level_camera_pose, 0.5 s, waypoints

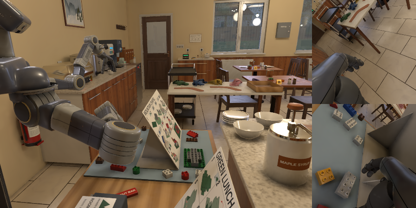R -144 463 861, 11 99 -5, 42 0 91, 77, tips 15 0 124, 24 93 125, 6 93 125, -10 40 66, -22 39 60. L -337 191 1472, 0 100 0, -55 0 -83, 96, tips 15 12 123, 21 -106 124, 4 -106 125, -13 -107 122, -28 -104 102. Base. Camera 548, -1 29 96, 100 3 0
R464616465511599495542500591077t500500500i500500500m500500500r500500500l500500500 L416548618500600500445500417096t500500500i500500500m500500500r500500500l500500500 B500500500

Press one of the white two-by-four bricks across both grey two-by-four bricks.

R463624470511599495541501591077
